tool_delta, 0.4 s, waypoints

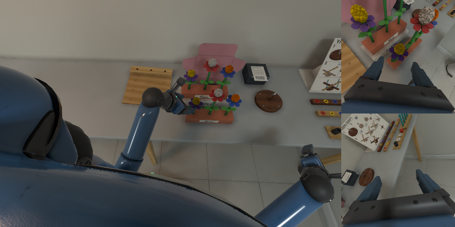R 562 642 157, 65 57 50, 39 30 -87, 94. L 70 617 397, 58 73 37, 54 0 -84, 75. Base. Camera 1604, 0 87 49, 100 0 0

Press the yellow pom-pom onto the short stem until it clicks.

R500500500 L482499481500500500500 B500500500
